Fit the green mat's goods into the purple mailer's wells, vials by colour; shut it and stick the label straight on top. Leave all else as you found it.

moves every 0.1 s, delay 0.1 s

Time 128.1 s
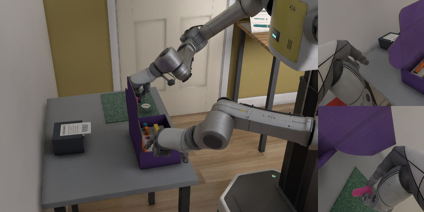C532 R478698590482594529404489475005t516534634i517562635m507548568r489546560e541664666 L505680477489591540596521480074t509510633i516388634m507453580r489457572e622636440

R525488453501500497500e493501454
R520492451501501496500e494499449
R514496449501501496500e496497446
R510502449501501496500e498495446
R505512453501501496500
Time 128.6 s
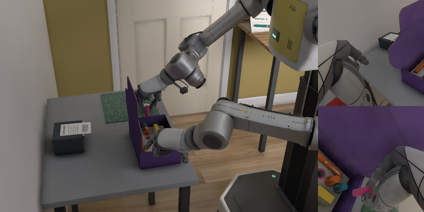C532 R488695564487594532403495476005t516534633i517562635m507548568r489546560e539665643 L505680477489591540596520480074t509510633i516388634m507453580r489457572e622636440

R501519460501501497500
R499522475
R498520489
R499512498
hold
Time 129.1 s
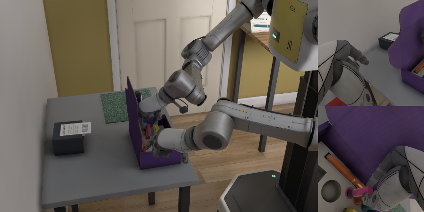C532 R489705549491594534403499478004t516534633i517562635m507548568r489546560e541664624 L505680477489591540596520480074t509510633i516388634m507453580r489457572e622636440

hold
R500499501499500500500
hold
hold
hold
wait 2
